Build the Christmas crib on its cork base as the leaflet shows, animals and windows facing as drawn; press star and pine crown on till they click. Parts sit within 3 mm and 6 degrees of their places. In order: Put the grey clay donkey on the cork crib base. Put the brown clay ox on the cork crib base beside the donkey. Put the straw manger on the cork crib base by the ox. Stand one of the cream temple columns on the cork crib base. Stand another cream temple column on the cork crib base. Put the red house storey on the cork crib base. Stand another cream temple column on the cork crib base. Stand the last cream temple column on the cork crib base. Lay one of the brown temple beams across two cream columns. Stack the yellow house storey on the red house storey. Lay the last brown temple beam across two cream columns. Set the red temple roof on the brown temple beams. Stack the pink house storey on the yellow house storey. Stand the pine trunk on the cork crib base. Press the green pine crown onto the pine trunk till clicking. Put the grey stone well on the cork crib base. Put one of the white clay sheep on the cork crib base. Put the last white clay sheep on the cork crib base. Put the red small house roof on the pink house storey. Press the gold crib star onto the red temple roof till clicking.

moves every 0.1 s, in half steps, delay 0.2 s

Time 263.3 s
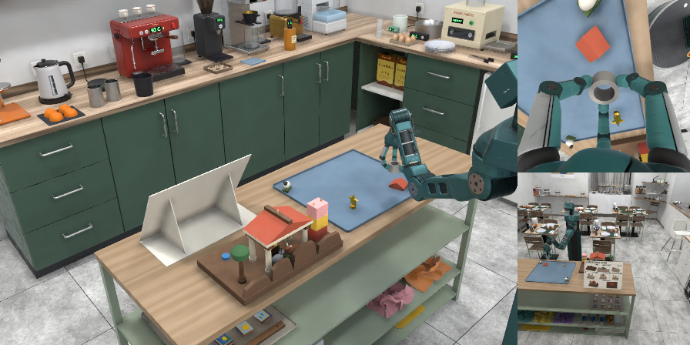C529 R622742696500600500481500402040t500472652i525515652m475514652e635732635

B523500499
B539500499
B551500499
B558500500
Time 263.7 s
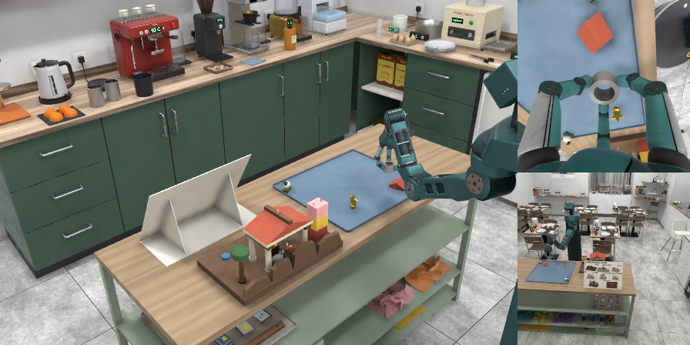C529 R618741697500600501483501402040t500472652i525515652m475514652e630732637

R498502502 B560500500
R502498500500502500500 B556500500
R504498498 B548500500
B536500500
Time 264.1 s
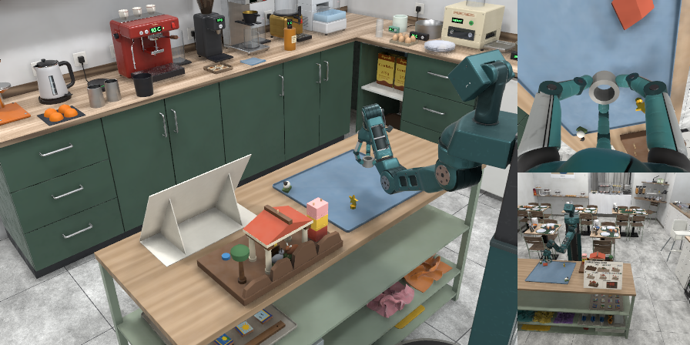C529 R598742712500600500483500402040t500472652i525515652m475514652e612732651

B522500500
hold
hold
hold
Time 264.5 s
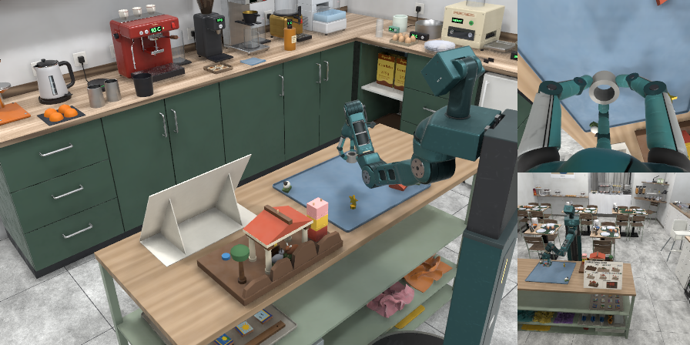C529 R585743722501600500482500402040t500472652i525515652m475514652e599732661

hold
hold
R496482502
R498456498
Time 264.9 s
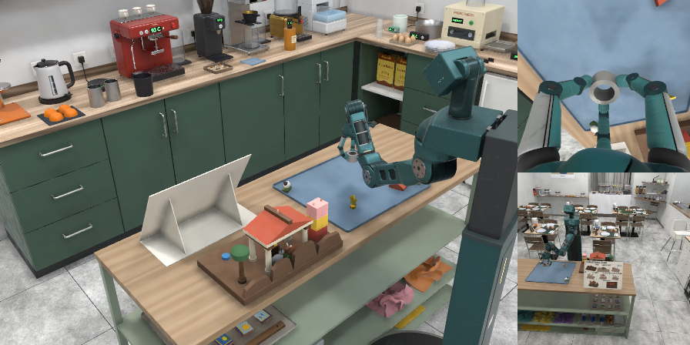C529 R586742721500600500482500402040t500472652i525515652m475514652e599732661

R496432496500498500500
R486420498500496500500
R470408501502494500500
R456404499504490500500
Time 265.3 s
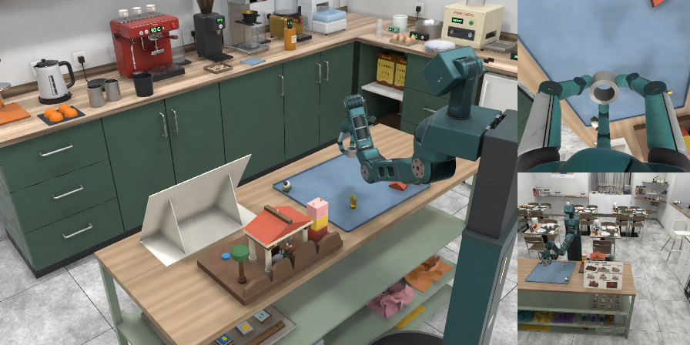C529 R586734721500600500482500402040t500472652i525515652m475514652e598727663

R440408496504486500500
R426418488502482500500
R413432479502480500500
R405446471500478500500
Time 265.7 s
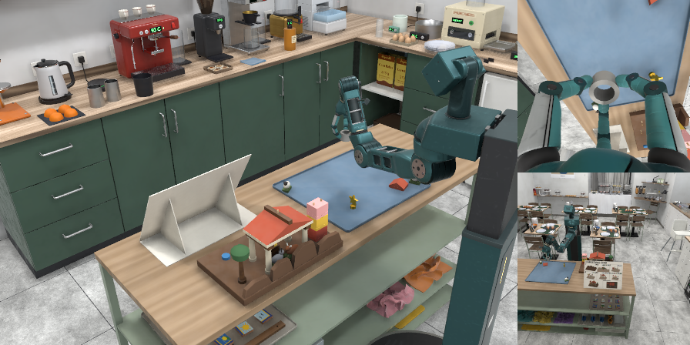C529 R577715721500600502489502401040t500472652i525515652m475514652e591712667

R401458461498478500500
R401466455496476500500
R401474453498476500500
R401478451500476500500
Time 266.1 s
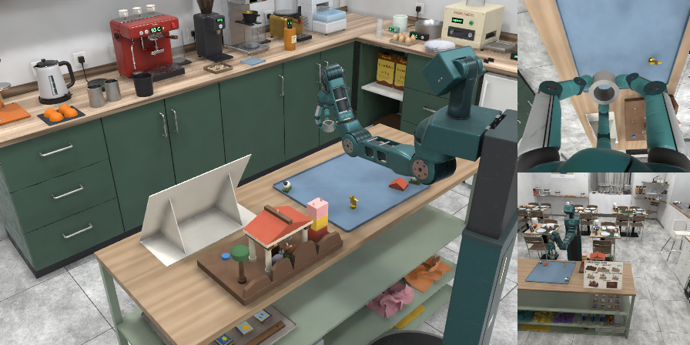C529 R558703715500600502504502400040t500472652i525515652m476514652e579699664

R402482447500476500500
R402484445500476500500
R404488439500476500500
R406490435500476502500
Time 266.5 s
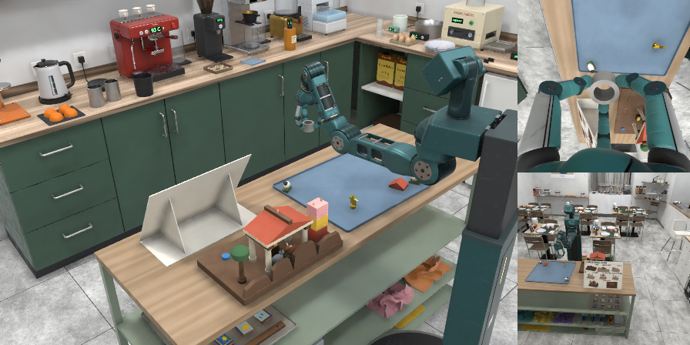C529 R537698705501600501522501402040t500472652i525515652m476514652e568692657

R410494431500476502500
R414496429502476500500
R416498424502476500500
R418498422500476502500
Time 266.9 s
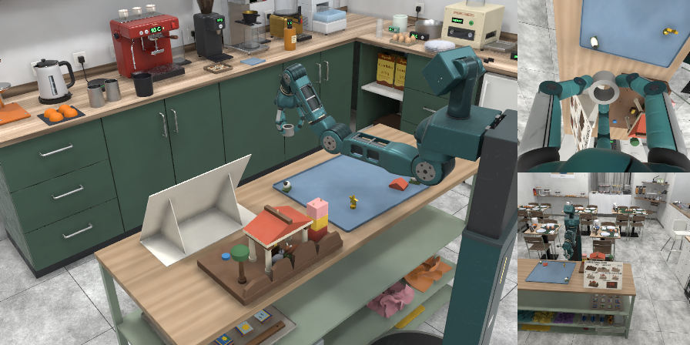C529 R517696692501600501539501408040t500472652i525515652m476514652e558687647

R424502418500478502500
R427504416500478500500
R429506412500478500500
R431506410500476502500
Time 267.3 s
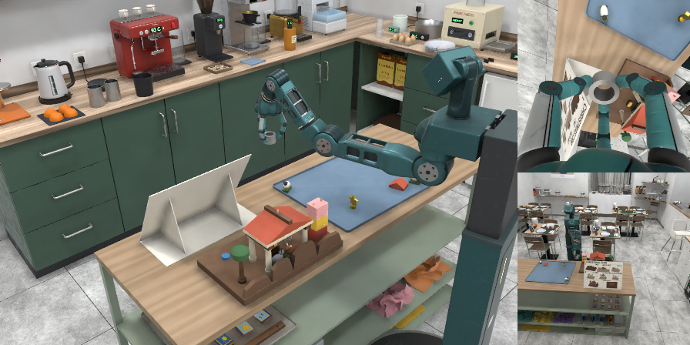C529 R500696675501600502554501416040t500472652i525515652m476514652e551684636

R435510406500476502500
R439512406500478500500
R445516404500478500500
R449518401500478502500
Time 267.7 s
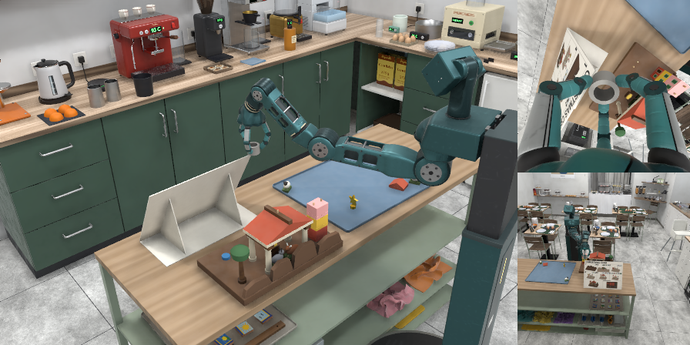C529 R485698657500600502567501426040t500472652i525515652m476514652e545681624

R453522399500478502500
R455526399500478500500
R461532399500478500500
R465536399500480502500
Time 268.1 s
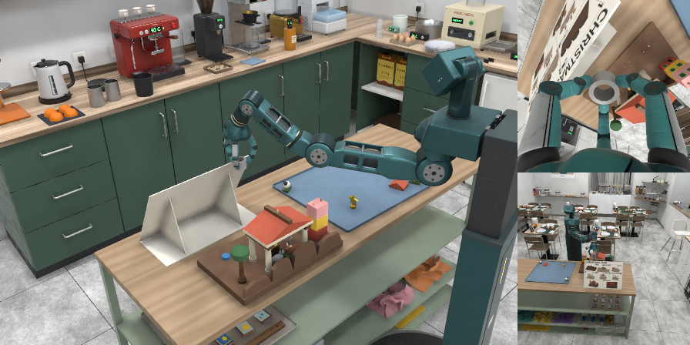C529 R474702636500600503578502438040t500472652i525515652m476514652e542681612

R469546403500480502500
R473554407500482500500
R477566411500482500500
R482574419500484500500
